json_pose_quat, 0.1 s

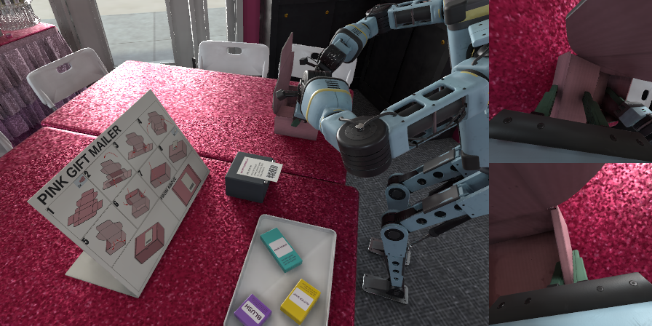R 544 -104 20, 42 4 -91, 12 -99 2, 10. L 510 120 82, 31 -43 -85, 11 -87 48, 48. Base. Camera 299 1027 669, 31 -69 -66, -91 -40 -1
{"right": {"position": [0.544, -0.104, 0.020], "rotation": [0.005, -0.975, -0.062, -0.215], "gripper": 0.010}, "left": {"position": [0.510, 0.120, 0.082], "rotation": [0.237, 0.957, 0.093, 0.141], "gripper": 0.048}, "base": [0.000, 0.000, 0.000]}

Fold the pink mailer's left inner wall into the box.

{"right": {"position": [0.546, -0.108, 0.010], "rotation": [-0.006, -0.973, -0.059, -0.222], "gripper": 0.008}, "left": {"position": [0.515, 0.107, 0.077], "rotation": [0.162, 0.967, 0.091, 0.172]}}
